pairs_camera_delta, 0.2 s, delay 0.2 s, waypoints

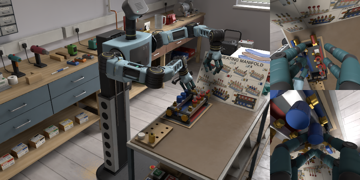R 344 -3 1691, 37 74 56, -40 -42 81, 25, tips 18 -20 130, 19 22 130, -19 4 125, -19 -6 126. L 477 -119 1644, 2 89 46, 62 35 -70, 37, tips 19 27 131, 19 -27 131, -19 -26 131, -19 27 131. Base. Camera 889, -2 -89 -46

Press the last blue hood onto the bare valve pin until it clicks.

R: rotation rx=+0.0 ry=+0.1 rz=-0.2 grip=+1 thumb thumb_x=+0 thumb_y=-2 thumb_z=+0 index index_x=+0 index_y=+2 index_z=+0 middle middle_x=+0 middle_y=+2 middle_z=+0 ring ring_x=+0 ring_y=-2 ring_z=+0 | L: position x=+0 y=+0 z=+0 rotation rx=-0.3 ry=-0.2 rz=+0.5 grip=-1 index index_x=+0 index_y=+0 index_z=+0 middle middle_x=+0 middle_y=+0 middle_z=+0 ring ring_x=+0 ring_y=+0 ring_z=+0 | base forward=+0 left=+0 turn_left=+0.0
